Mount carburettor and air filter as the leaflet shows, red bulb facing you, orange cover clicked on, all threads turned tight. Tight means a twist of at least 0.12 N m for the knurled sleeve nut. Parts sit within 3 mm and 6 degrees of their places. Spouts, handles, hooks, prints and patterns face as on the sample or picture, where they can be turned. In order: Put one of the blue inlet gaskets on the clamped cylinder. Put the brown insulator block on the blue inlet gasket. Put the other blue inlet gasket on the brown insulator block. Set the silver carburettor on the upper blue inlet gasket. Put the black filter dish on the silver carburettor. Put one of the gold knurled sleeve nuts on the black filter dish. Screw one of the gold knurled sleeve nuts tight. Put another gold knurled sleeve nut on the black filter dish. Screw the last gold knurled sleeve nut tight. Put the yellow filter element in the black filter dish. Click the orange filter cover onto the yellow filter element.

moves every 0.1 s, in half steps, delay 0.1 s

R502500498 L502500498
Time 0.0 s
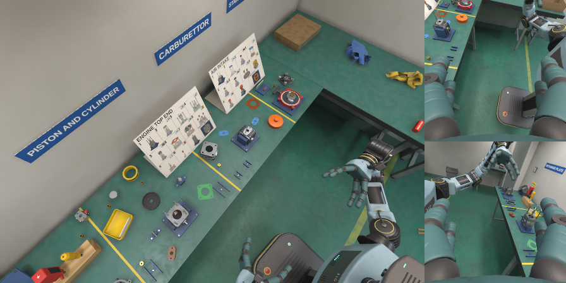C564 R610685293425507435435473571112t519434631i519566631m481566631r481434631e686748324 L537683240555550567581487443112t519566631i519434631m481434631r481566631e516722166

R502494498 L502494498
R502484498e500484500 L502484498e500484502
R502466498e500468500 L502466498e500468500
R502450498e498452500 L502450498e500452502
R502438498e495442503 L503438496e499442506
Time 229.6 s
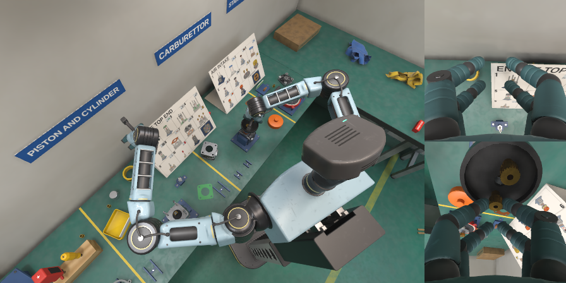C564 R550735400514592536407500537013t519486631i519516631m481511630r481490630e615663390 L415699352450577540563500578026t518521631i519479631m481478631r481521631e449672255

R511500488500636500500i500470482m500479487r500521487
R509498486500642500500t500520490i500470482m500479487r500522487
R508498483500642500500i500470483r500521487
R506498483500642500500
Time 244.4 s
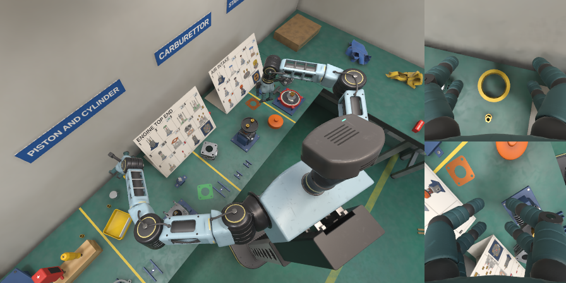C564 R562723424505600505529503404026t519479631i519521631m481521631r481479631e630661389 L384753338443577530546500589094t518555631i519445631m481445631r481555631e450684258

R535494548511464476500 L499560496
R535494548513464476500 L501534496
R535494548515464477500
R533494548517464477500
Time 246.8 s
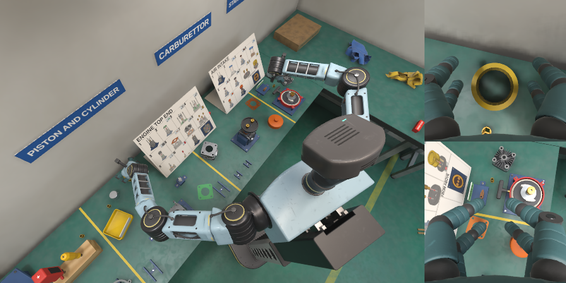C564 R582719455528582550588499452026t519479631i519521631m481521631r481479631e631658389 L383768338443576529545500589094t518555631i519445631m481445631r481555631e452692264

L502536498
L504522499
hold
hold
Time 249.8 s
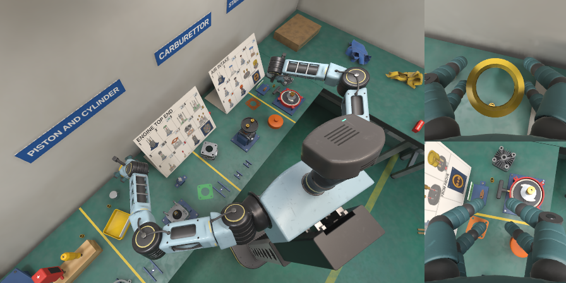C564 R582719455529582550588499452026t519479631i519521631m481521631r481479631e631658389 L390746333442576529545500589070t518543631i519457631m481454631r481546631e451682251

L543374468
L556380477500504498500m500510500r500490500
L571392490500508498500m500510499
L592420511500514500500m500511499
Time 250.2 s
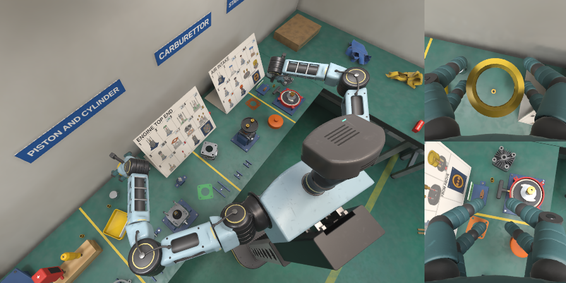C564 R582720455529582550588499452026t519479631i519521631m481521631r481479631e631658389 L398725328443576530546500589070t518543631i519457631m481454631r481545631e452673240

L608448533500520500500r500489500
L619472547498526500500m500511500
L623486556498528498500
L623490558500528498500m500512500r500488500
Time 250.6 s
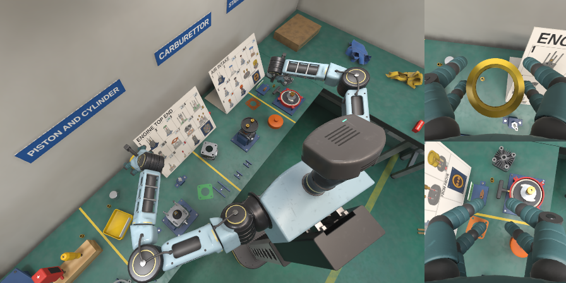C564 R582720455528582550588499452026t519479631i519521631m481521631r481479631e631658389 L417716334446576537557500582070t518543631i519457631m481455630r481545631e453670237

L623492558500528498500
L623492556500530500500r500487500
L625492557500530500500m500513500e484516556
L623492556500530500500
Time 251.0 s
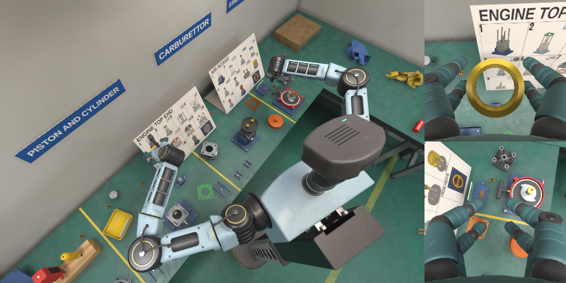C564 R582720455528582550588499452026t519479631i519521631m481521631r481479631e631658389 L436715343453576544568500573070t518543631i519457631m481455630r481545631e452673243

L623492556500528498500r500486500
L623494556500528498500m500514501
L621494556500528498500
L621492556500528500500r500486500
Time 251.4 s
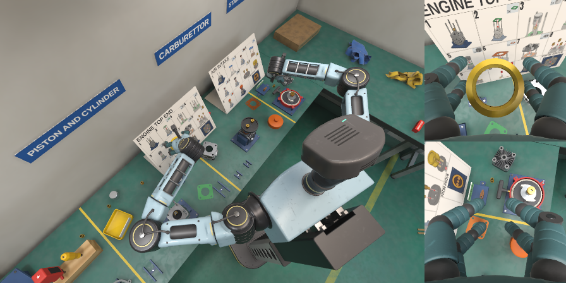C564 R582720455528582550588499452026t519479631i519521631m481521631r481479631e631658389 L460714355462576552581500558070t518543631i519457631m481455631r481545631e449677254

L621492556500528500500m500515500r500485500
L621492556502530500500
L621492556502530498500m500516500
L621492556500528498500
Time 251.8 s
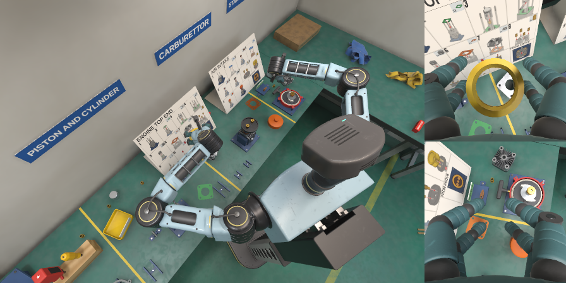C564 R582720455528582550588499452026t519479631i519521631m481521631r481479631e631658389 L479713364470576557589501546070t518543631i519457631m481455631r481545631e450681271

L621492556500528498500r500484500
L621492556500528500500m500516499r500484499
L621492556502530500500m500517499e545498597
L621492556502530500500r500483499e550496592
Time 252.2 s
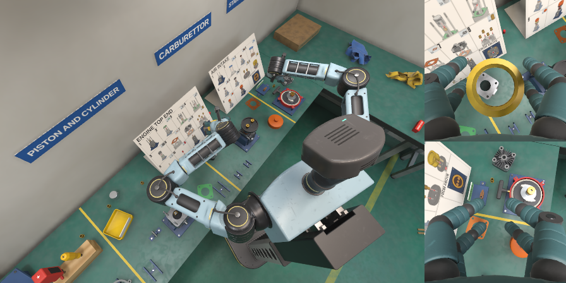C564 R583720455528582550588499452026t519479631i519521631m481521631r481479631e631658389 L503711375482577562596501528070t518543631i519457631m481455631r481545631e456684290

L620492554502528498500
L620492554500528498500
L619492556500528498500m500518498
L617500555502528498500r500482499
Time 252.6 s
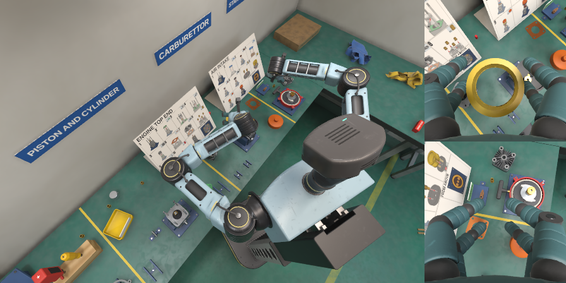C564 R583720455528582550588499452026t519479631i519521631m481521631r481479631e631658389 L525710386493577564599501511070t518543631i519457631m481455631r481545631e465683306

L610514552502528498500
L586540538502522500500m500518498
L558562526502516500500
L528568512m500519499r500481499
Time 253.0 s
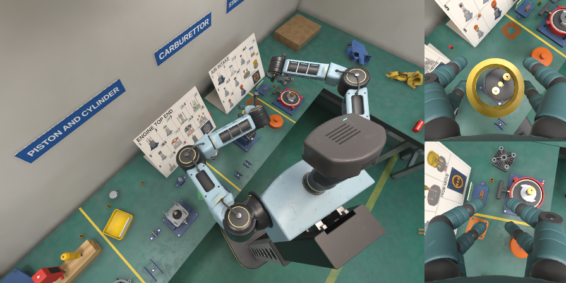C564 R583720455528582550588499452026t519479631i519521631m481521631r481479631e631658389 L543714394502577564600501496070t518543631i519457631m481455631r481545631e478683317

L510560502m500519499
L500536498
Lm500520499
L498504498r500480499
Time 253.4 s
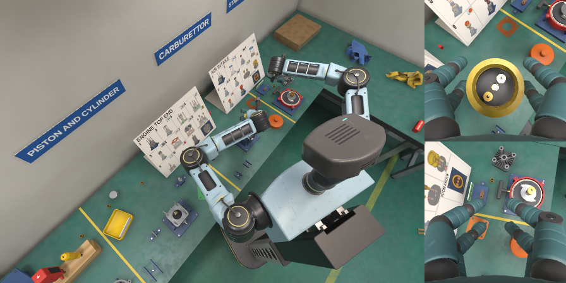C564 R583720455528582550588499452026t519479631i519521631m481521631r481479631e631658389 L546724396504576565600501493070t518543631i519457631m481455631r481545631e480688318

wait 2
Lm500521499r500479498
hold
L497498495
L493498494m500522499
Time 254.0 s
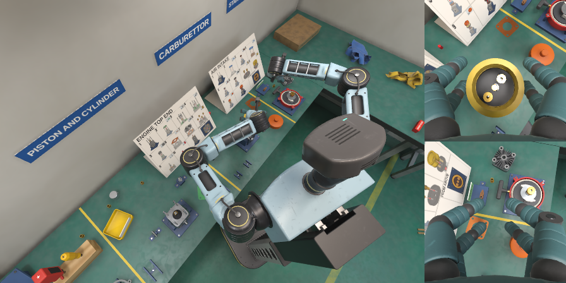C564 R583720455528582550588499452026t519479631i519521631m481521631r481479631e631658389 L546724396504576565600501493070t518543631i519457631m481455631r481545631e480688318

Lr500479498
hold
Lm500523499
hold
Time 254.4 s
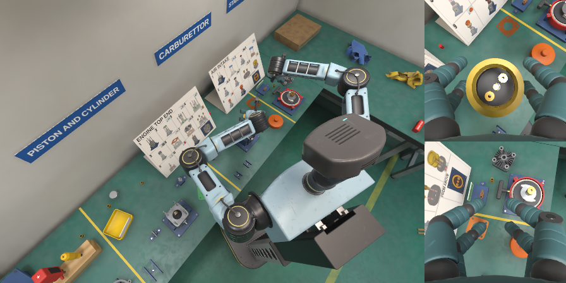C564 R583720455528582550588499452026t519479631i519521631m481521631r481479631e631658389 L545724395504576565600501493070t518543631i519457631m481455631r481544631e480688317

Lr500478498
L501502496m500524498
L501512496
L503522495
L503520495
Lm500525498r500477498
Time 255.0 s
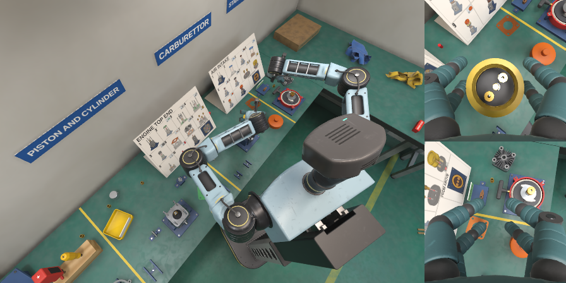C564 R583720455528582550588499452026t519479631i519521631m481521631r481479631e631658389 L545726395504576565600501494070t518543631i519457631m481455631r481544631e480689317

hold
Lm500525497
hold
Lm500526497
L498502498
L498504500r500476498
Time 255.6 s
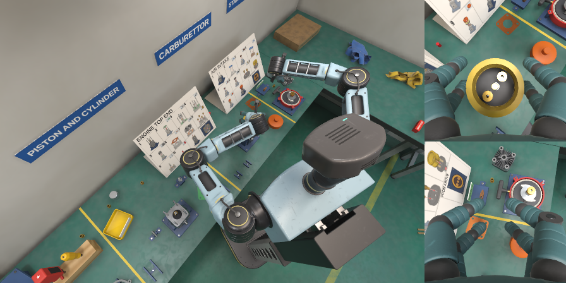C564 R583720455528582550588499452026t519479631i519521631m481521631r481479631e631658389 L546727395504576565600501493070t518543631i519457631m481455631r481545631e480690317

L498506500m500526497
L500506498
L501506496m500527497
L501506496r500475498
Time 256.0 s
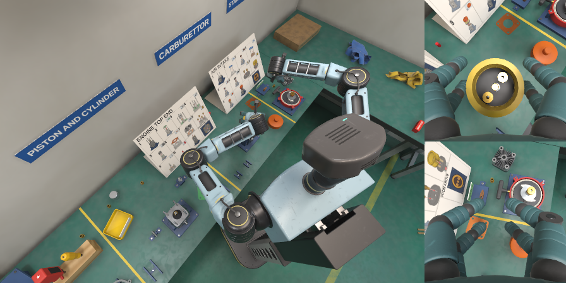C564 R583720455528582550588499452026t519479631i519521631m481521631r481479631e631658389 L546728395504576565600501493070t518543631i519457631m481455631r481545631e480690317

L499508496
L499510496
L498512498m500527496
L498512498m500528496
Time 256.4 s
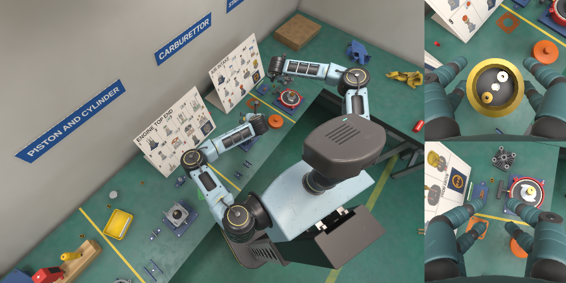C564 R583720455528582550588499452026t519479631i519521631m481521631r481479631e631658389 L546730395504576565600501493070t518543631i519457631m481455631r481545631e480691317

L499510496r500474497
L499508496
L501506496
L500506498r500473497
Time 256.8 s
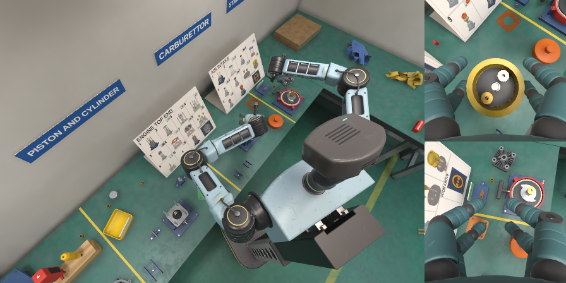C564 R583720455528582550588499452026t519479631i519521631m481521631r481479631e631658389 L546732395504576565600501493070t518543631i519457631m481456631r481545631e480692316

L500508498
L498510498m500528496
L499512496r500472497
L499512496
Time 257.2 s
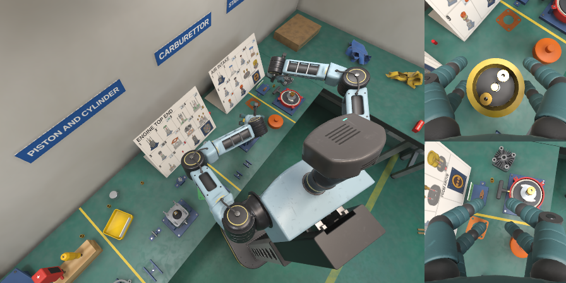C564 R583720455528582550588499452026t519479631i519521631m481521631r481479631e631658389 L546734395504576565600501493070t518543631i519457631m481456631r481545631e481692316

L499508496
L498506498
L498498498
Lr500471496
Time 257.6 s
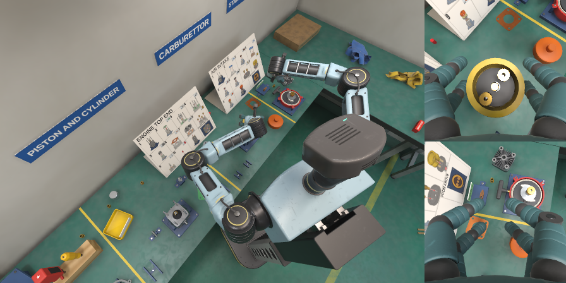C564 R583720455528582550588499452026t519479631i519521631m481521631r481479631e631658389 L546735395504576565600501493070t518543631i519457631m481456631r481545631e481693316

Lm500529496
hold
Lr500470496
hold
